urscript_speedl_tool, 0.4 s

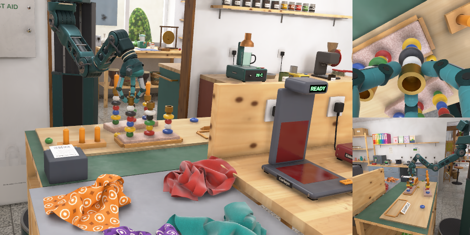R -159 327 1485, 0 100 -1, -86 1 51, 32, tips 0 -24 152, 20 12 153, -22 13 153. Base. Camera 525, 2 26 97, 100 -6 0

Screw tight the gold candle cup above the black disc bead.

speedl(in_tool([0.002, 0.002, 0.000, 0.01, -0.01, -1.30]), a=5)
rq_move(192)
set_thumb([0.000, -0.005, 0.000])
set_index([0.006, 0.002, -0.002])
set_middle([-0.004, 0.001, 0.001])
set_base([0.000, 0.000, 0.000])
